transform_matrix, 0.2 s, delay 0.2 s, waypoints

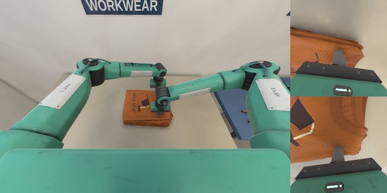R 425 -91 95, -1 -1 -100, 1 -100 1, 0. L 622 -91 95, 0 0 -100, 1 -100 0, 0. Base. Head 0 53. Camera 131 -1 683, 60 0 -80, 0 -100 0
right matrix: 1.000 0.012 -0.006 0.425 0.012 -1.000 -0.007 -0.091 -0.006 0.007 -1.000 0.095; gripper: 0.000
left matrix: 1.000 0.010 0.002 0.622 0.010 -1.000 -0.002 -0.091 0.002 0.002 -1.000 0.095; gripper: 0.000
base: 0.000 0.000 0.000
head: 0.000 0.919

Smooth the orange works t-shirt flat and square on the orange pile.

right matrix: 1.000 0.013 -0.005 0.421 0.013 -1.000 -0.020 -0.091 -0.005 0.019 -1.000 0.083
left matrix: 1.000 0.010 -0.004 0.624 0.010 -1.000 -0.017 -0.091 -0.004 0.017 -1.000 0.085
head: 0.000 0.918
